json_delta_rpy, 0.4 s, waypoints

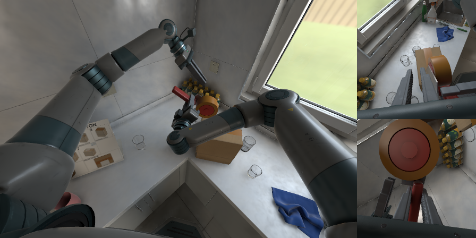R 648 69 428, 100 -1 -1, 0 60 -80, 22. L 717 19 497, -1 -67 -74, -100 1 0, 19. Base. Head 12 46. Camera 137 20 819, 68 14 -72, 21 -98 0

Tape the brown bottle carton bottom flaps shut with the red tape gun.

{"right": {"position": {"x": -2.1, "y": -141.4, "z": 26.4}, "rotation": {"roll": 11.1, "pitch": -0.5, "yaw": -0.4}, "grip": 0.00}, "left": {"position": {"x": 1.3, "y": 52.6, "z": -57.3}, "rotation": {"roll": 5.6, "pitch": 0.2, "yaw": -0.2}}, "base": {"forward": 0.0, "left": 0.1, "turn_left": 0.0}}
